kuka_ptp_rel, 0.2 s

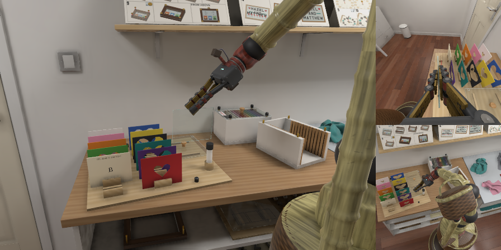R joints 2 -10 21 116 58 63 62, 460 194 282, 11 76 -65, 99 -13 1, 2. Torso joints 114. Base. Camera -204 584 487, 83 -46 -32, -48 -87 0

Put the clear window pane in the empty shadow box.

PTP_REL {A1 6.66, A2 -0.28, A3 -0.15, A4 0.20, A5 -2.84, A6 5.08, A7 -3.23}
GRIP(0.1)
